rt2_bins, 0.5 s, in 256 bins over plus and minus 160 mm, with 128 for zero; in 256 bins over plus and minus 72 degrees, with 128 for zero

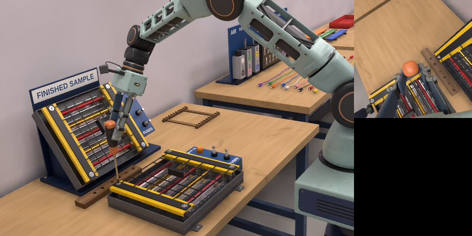R 659 157 240, 13 44 -89, 95 -30 -1, 33. Base. Camera -240 946 714, 60 -72 -36, -79 -61 -8

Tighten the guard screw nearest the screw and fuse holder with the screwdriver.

0 125 130 127 128 129 91 254 128 128 128
